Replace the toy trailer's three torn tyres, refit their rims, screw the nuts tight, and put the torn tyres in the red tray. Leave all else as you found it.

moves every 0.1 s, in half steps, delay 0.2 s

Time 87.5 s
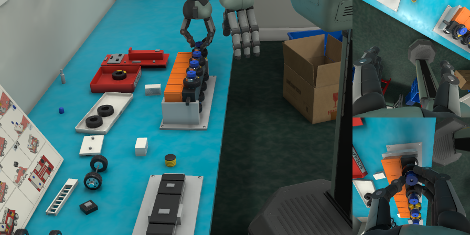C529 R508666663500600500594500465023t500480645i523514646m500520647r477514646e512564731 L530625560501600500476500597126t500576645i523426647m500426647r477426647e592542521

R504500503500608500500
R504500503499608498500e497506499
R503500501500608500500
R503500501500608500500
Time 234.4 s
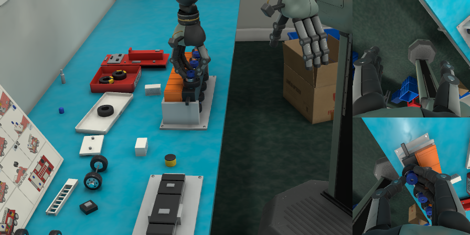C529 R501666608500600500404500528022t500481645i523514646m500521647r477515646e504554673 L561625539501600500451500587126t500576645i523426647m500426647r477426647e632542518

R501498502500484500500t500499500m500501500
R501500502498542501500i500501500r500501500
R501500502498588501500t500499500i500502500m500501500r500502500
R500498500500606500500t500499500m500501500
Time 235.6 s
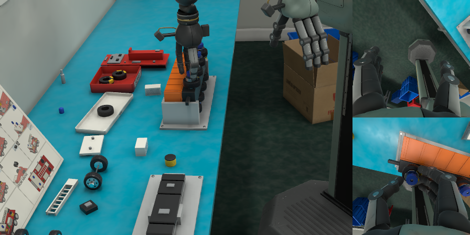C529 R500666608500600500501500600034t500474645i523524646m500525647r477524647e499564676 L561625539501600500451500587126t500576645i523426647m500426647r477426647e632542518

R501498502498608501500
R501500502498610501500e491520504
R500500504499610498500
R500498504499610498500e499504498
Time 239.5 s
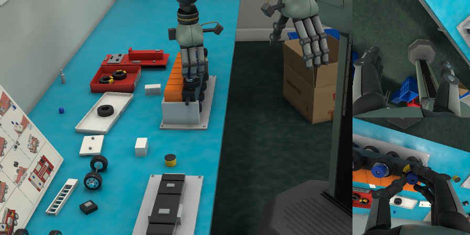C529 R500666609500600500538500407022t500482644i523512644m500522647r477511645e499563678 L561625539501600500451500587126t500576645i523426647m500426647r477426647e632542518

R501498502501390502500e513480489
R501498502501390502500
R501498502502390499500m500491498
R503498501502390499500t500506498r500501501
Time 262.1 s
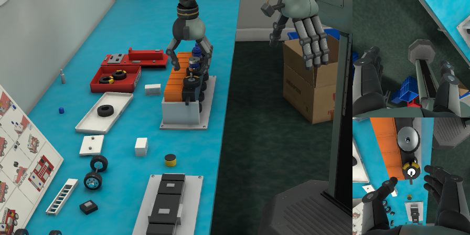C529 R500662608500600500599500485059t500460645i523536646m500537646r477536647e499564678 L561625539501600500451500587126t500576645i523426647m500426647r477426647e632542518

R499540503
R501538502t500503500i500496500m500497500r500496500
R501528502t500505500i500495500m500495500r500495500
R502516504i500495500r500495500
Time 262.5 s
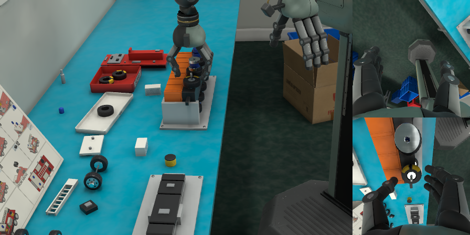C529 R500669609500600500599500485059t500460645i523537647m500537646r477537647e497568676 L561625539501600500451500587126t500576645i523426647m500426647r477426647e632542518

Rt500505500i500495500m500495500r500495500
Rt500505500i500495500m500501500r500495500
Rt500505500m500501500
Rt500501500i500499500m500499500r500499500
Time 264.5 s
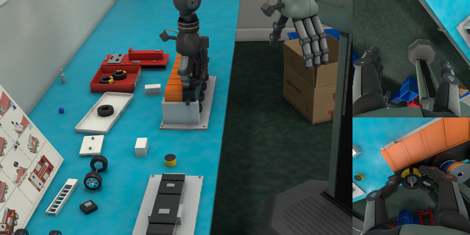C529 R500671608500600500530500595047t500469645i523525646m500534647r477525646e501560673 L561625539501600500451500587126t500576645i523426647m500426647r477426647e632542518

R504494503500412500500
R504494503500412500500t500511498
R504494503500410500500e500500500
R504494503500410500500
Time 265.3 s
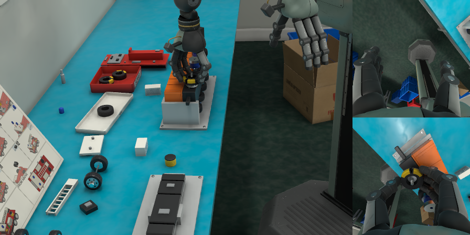C529 R501670608500600500414500551047t500469645i523525646m500534647r477525646e502559673 L561625539501600500451500587126t500576645i523426647m500426647r477426647e632542518

R502494504500412500500
R502494504500440500500
R502496504500478500500t500507498
hold
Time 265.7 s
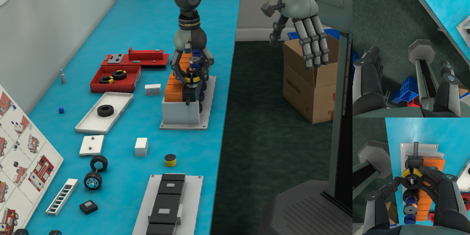C529 R501669609500600500400500495047t500469645i523525646m500534647r477526646e503557673 L561625539501600500451500587126t500576645i523426647m500426647r477426647e632542518

hold
R501496502500538500500t500508498
R501494502500576500500t500509498
R501494502498590501500r500497499
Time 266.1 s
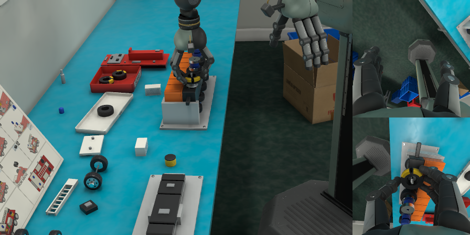C529 R501669608500600500400500504047t500469645i523525646m500534647r477526646e503557673 L561626539501600500451500587126t500576645i523426647m500426647r477426647e632542518

R501494502498592501500e493514503
R501494502500592500500
R500494500500590500500
R500496500500590500500
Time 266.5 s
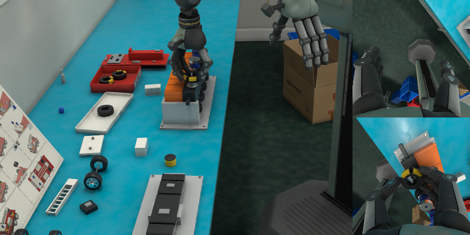C529 R501668608500600500425500567047t500469645i523525646m500534647r477525646e501560675 L561625539501600500451500587126t500576645i523426647m500426647r477426647e632542518

R500496500499592498500
R498494501499594498500e493514503
R499496503500592500500
R501494502498590501500
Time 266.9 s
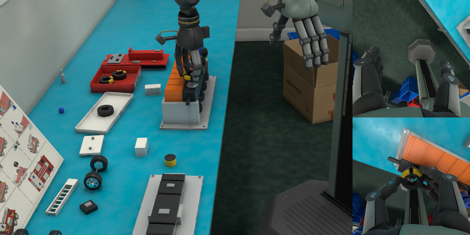C529 R500668608501600500485500599047t500469645i523525646m500534647r477525646e499564676 L561625539501600500451500587126t500576645i523426647m500426647r477426647e632542518

R502496504500584500500
R501498502500554500500
hold
R501498502
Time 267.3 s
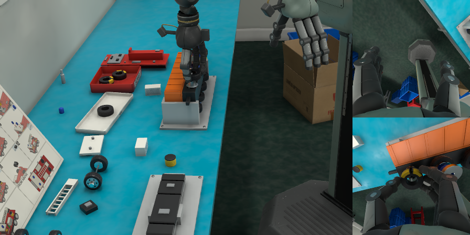C529 R500667608500600500541500591047t500469645i523525646m500534647r477525646e497567677 L561625539501600500451500587126t500576645i523426647m500426647r477426647e632542518

hold
hold
R501484502
R501468502
R502454504
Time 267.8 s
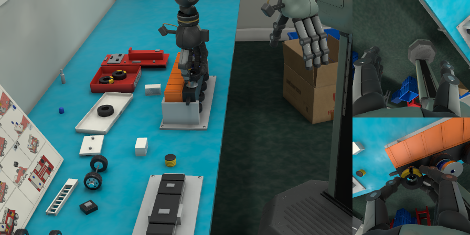C529 R500666608500600500541500591047t500469645i523525646m500534647r477525646e497567677 L561626539501600500451500587126t500576645i523426647m500426647r477426647e632542518

R502446504500502500500e512470507
R495456509500508500500e510476511
R489472519500518500500e505486515
R474488534500534500500e507484528
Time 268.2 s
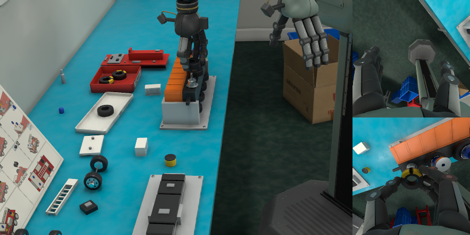C529 R500656609500600500544500590047t500469645i523525646m500534647r477525646e500561680 L561625539501600500451500587126t500576645i523426647m500426647r477426647e632542518

R462496549500550500500e504490540
R454498562500560500500e496506553
R448498567499566498500e494514558
R447498570500570500500
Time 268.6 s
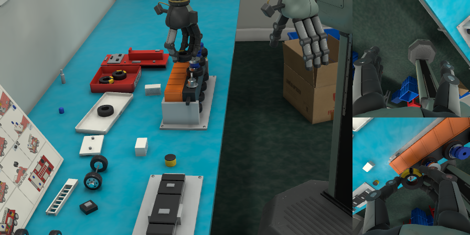C529 R492655618500600500572500570047t500469645i523525646m500534647r477525646e500560689 L561625539501600500451500587126t500576645i523426647m500426647r477426647e632542518

R448500567500572500500
R449498564500572500500e501514548
R451498565500570500500e509498542
R452498563501568502500e510496535
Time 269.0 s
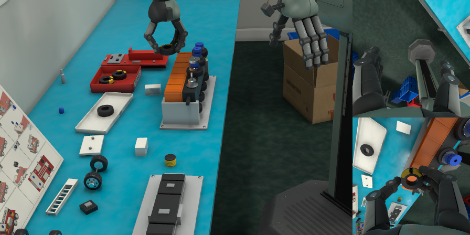C529 R480655633500600500598500522047t500469645i523525646m500534647r477525646e500563702 L561625540501600500451500587126t500576645i523426647m500426647r477426647e632542518

R455498559501568502500e505508533
R458502556500570500500e501518530
R457508554500570500500e500520527
R459514553500570500500e498522523
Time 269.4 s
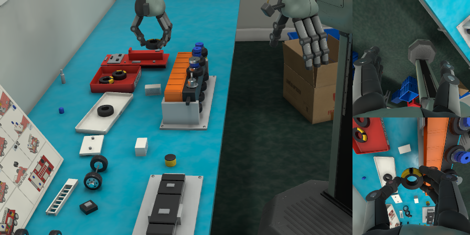C529 R470655646500600500595500470047t500469645i523525646m500534647r477525646e502565710 L561625540501600500451500587126t500576645i523426647m500426647r477426647e632542518

R459518553500570500500e497524521
R460526555500570500500e496526520
R457532554500570500500
R457538554501570502500
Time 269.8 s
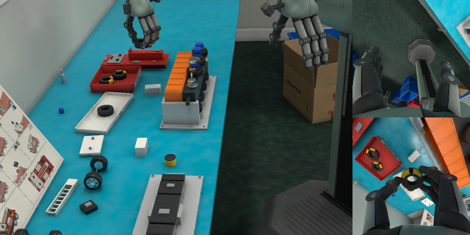C529 R460660658500600500567500425047t500469645i523525646m500534647r477525646e502570716 L561625540501600500451500587126t500576645i523426647m500426647r477426647e632542518

R458544556501570502500i500498499m500489498
R459548553498568501500
R462548549498562501500
R471542541500550500500
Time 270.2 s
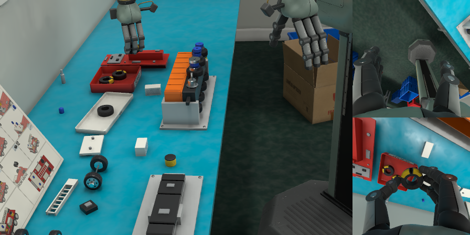C529 R451670670500600500520500402047t500469645i523525646m500534647r477525646e500577720 L561625540501600500451500587126t500576645i523426647m500426647r477426647e632542518

R479534530501540502500
R486532518501536502500t500510498
R495534509500534500500
R501526502500524500500
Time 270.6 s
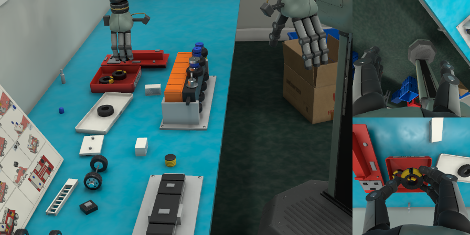C529 R445679677500600500485500401047t500469645i523525646m500534647r477525646e499583721 L561625540501600500451500587126t500576645i523426647m500426647r477426647e632542518

R500518500501516502500
R502506499499508503500
hold
hold
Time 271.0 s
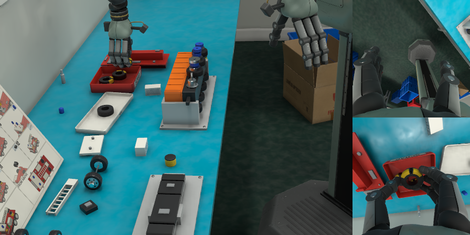C529 R445683677500600500472500404047t500469645i523525646m500534647r477525646e499586721 L561625540501600500451500587126t500576645i523426647m500426647r477426647e632542518

R502498499500500500500
hold
hold
hold
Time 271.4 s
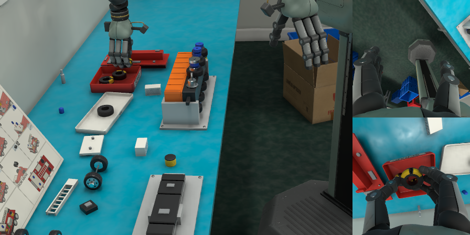C529 R445683677500600500472500404047t500469645i523525646m500534647r477525646e499586721 L561625540501600500451500587126t500576645i523426647m500426647r477426647e632542518

hold
hold
R504496500
hold
R504496498
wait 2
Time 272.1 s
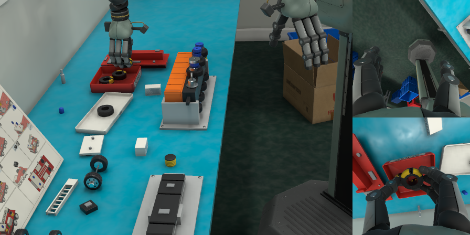C529 R445683677500600500472500404047t500469645i523525646m500534647r477525646e499586721 L561625540501600500451500587126t500576645i523426647m500426647r477426647e632542518

R502512499
R501528497
R501546497
R501556497
R501554497
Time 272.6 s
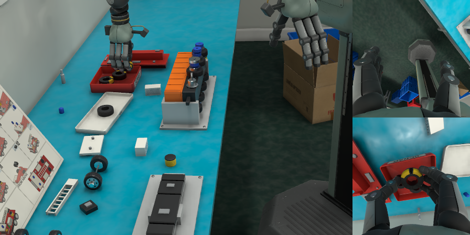C529 R445689677500600500472500404047t500469645i523525646m500534647r477525646e498589720 L561625540501600500451500587126t500576645i523426647m500426647r477426647e632542518

R502546499
R503532501
R503518501
Re498514496
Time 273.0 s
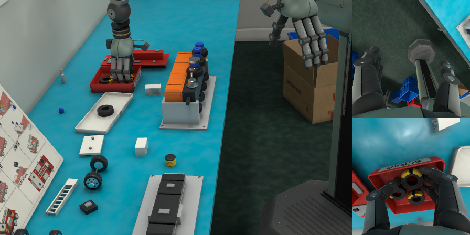C529 R445700676500600500472500404047t500469645i523525646m500534647r477525646e497593718 L561625540501600500451500587126t500576645i523426647m500426647r477426647e632542518

hold
hold
hold
hold
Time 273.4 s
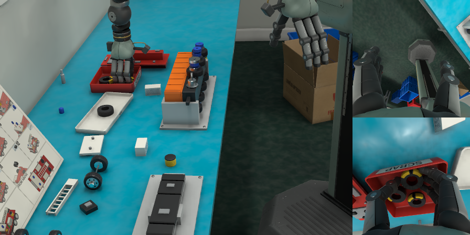C529 R445700676500600500472500404047t500469645i523524646m500533647r477525646e497595718 L561625540501600500451500587126t500576645i523426647m500426647r477426647e632542518

R503500501500498500500t500507499i500499500m500492499
Rt500502500m500497500r500499500
Rt500499500i500501500m500501500r500501500
hold
Rt500499500i500501500m500501500r500501500
R503498501t500499500i500502500m500501500r500502500
R503486501t500497500i500504500m500503500r500504500
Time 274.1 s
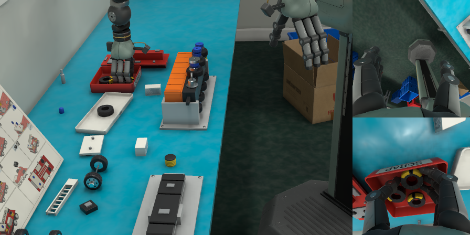C529 R445700676500600500473500404050t500467645i523525646m500535647r477526646e497595718 L561625540501600500451500587126t500576645i523426647m500426647r477426647e632542518

R503468501t500494500i500508500m500505500r500508500
R503442501t500495500i500508501m500504500r500508501
R502424499t500497500i500507501m500502500r500506500
R504422498m500499500r500503500
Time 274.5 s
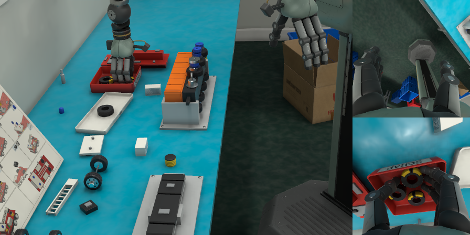C529 R445696677500600500473500404057t500464645i523530646m500538647r477531646e498592720 L561625540501600500451500587126t500576645i523426647m500426647r477426647e632542518

R504432498m500498500
R501448493m500497500
R499466485
R494482469e488486466
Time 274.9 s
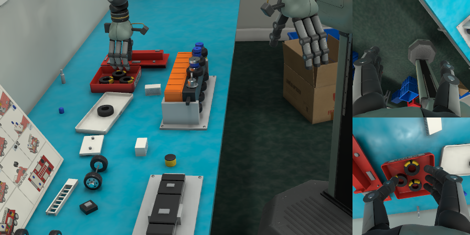C529 R445681676500600500473500404058t500462645i523535647m500538647r477536646e499587721 L561625540501600500451500587126t500576645i523426647m500426647r477426647e632542518

R490494452e481490447
R484498425e475496425
R482498407e474502408
R479496395e476500390
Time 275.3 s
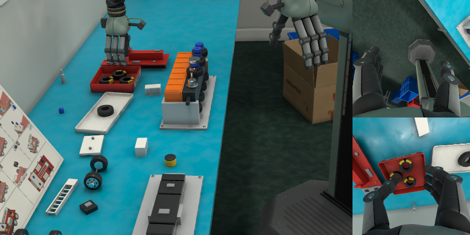C529 R443678668500600500473500404057t500462645i523536647m500537647r477536646e495585711 L561625540501600500451500587126t500576645i523426647m500426647r477426647e632542518

R479498395
R478498398
R481498405
R483498417
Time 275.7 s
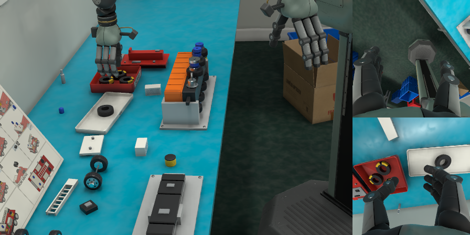C529 R437678645500600500473501404057t500462645i523536647m500536647r477536646e492586688 L561625539501600500451500587126t500576645i523426647m500426647r477426647e632542518

R486498434
R491498453
R496504469
R497524484
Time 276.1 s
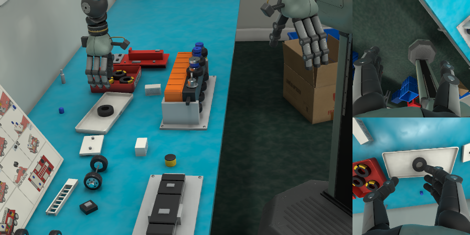C529 R433678628500600500473501404057t500462645i523536647m500536647r477536646e493589668 L561625539501600500451500587126t500576645i523426647m500426647r477426647e632542518

R499546494
R500554500
R504548503
R504534503
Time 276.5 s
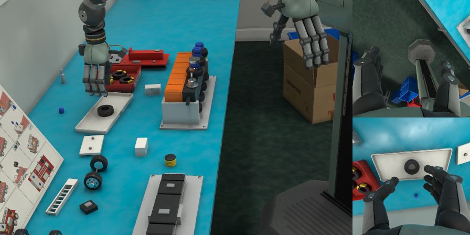C529 R432685625500600501473500404057t500462645i523536647m500536647r477536646e494595662 L561625539501600500451500587126t500576645i523426647m500426647r477426647e632542518

R504520503
hold
R504500503
hold
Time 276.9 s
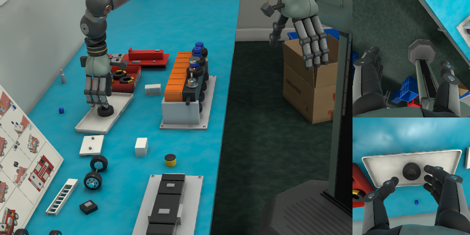C529 R432692625500600501473500404057t500462645i523536647m500536647r477536646e494599661 L561625539501600500451500587126t500576645i523426647m500426647r477426647e632542518

hold
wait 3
R504498505
hold
hold
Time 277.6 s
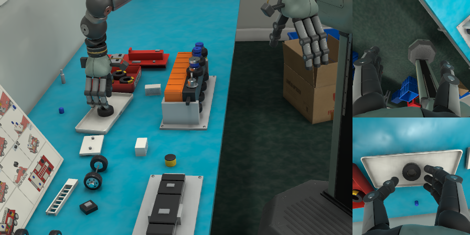C529 R432692625500600500473500404057t500462645i523536647m500536647r477536646e494599662 L561625539501600500451500587126t500576645i523426647m500426647r477426647e632542518

hold
R505510502
R505522502
R504530503
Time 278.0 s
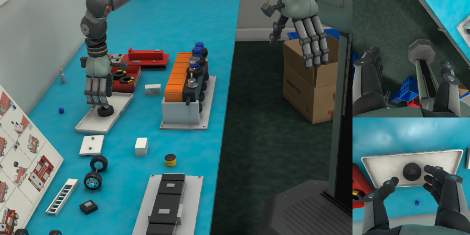C529 R432693625500600500473500404057t500462645i523536647m500536647r477536646e494599662 L561625539501600500451500587126t500576645i523426647m500426647r477426647e632542518

R504532503t500502500i500498500m500498500r500498500
R503526501t500505500i500495500m500495500r500495500
R504516500m500495500
R505508502t500505500i500495500m500495500r500495500
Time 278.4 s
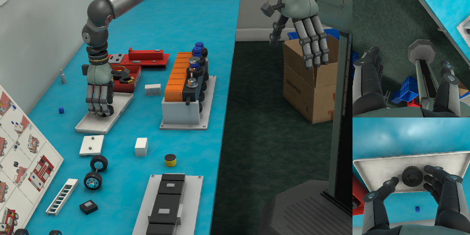C529 R432699625500600500473500404054t500463645i523534647m500535647r477534647e495604659 L561625539501600500451500587126t500576645i523426647m500426647r477426647e632542518

Rt500505500i500496500m500495500r500496500
Rt500506499i500497499m500496499r500498500
Rt500511497i500495498m500493498r500496499
Rt500516495i500494498m500490497r500494498
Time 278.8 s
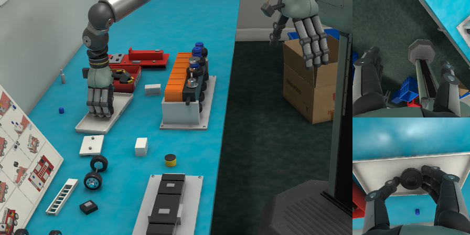C529 R432700625500600500473500404048t500467645i523529647m500533647r477529647e495605659 L561625539501600500451500587126t500576645i523426647m500426647r477426647e632542518

Rt500515496m500490498
Rt500515497i500494500m500485498r500494499
Rt500514497m500484497r500494499
R504496503i500495499
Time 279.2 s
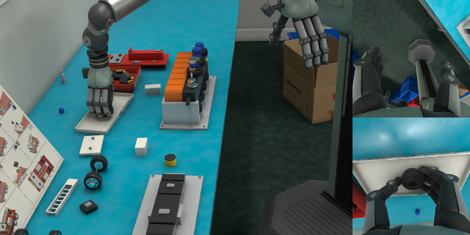C529 R432701625500600500473500404046t500471644i523525645m500534647r477526645e495605659 L561625539501600500451500587126t500576645i523426647m500426647r477426647e632542518

R504484503t500513497i500496499m500485497r500495499
R505468502t500512497i500497499m500486498r500497500
R506444504t500511498i500498500
R506426504t500510498m500487498
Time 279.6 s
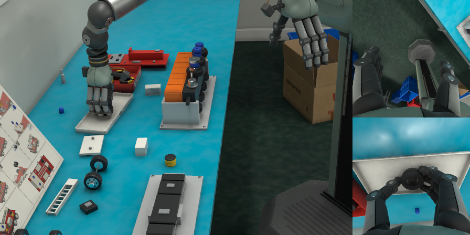C529 R432697625500600500473500404046t500470644i523524646m500534647r477526646e495603660 L561626539501600500451500587126t500576645i523426647m500426647r477426647e632542518

R506416504t500509498i500499500m500488498r500498500
R510422502499498498500t500509498m500490498e502454504
R515432499499490498500t500508498m500491498e502454508
R525446497500480500500t500507498m500490498r500499499
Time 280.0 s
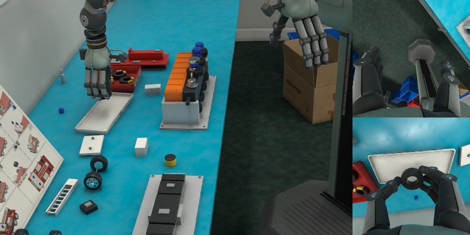C529 R432681625500600500474500404046t500470645i523525646m500534647r477526646e494592664 L561625540501600500451500587126t500576645i523426647m500426647r477426647e632542518

R542444491500468500500i500499499m500489498e502446523
R558438486502458499500e508436530
R571434482500448500500t500509498r500498500e510436531
R581436479500440500500t500511498i500498500m500488498r500497500
